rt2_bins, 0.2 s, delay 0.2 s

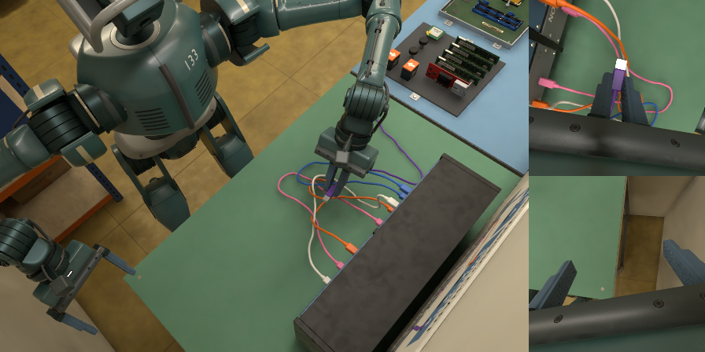R 372 -328 1032, 47 22 -85, 44 -90 0, 110. L 456 155 1008, 13 -41 -90, -96 -28 -1, 13. Base. Camera 737 -155 1807, -43 23 -87, 60 79 -9

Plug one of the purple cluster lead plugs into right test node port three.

0 128 128 128 128 128 128 0 129 113 128 128 128 158 255 128 128 128
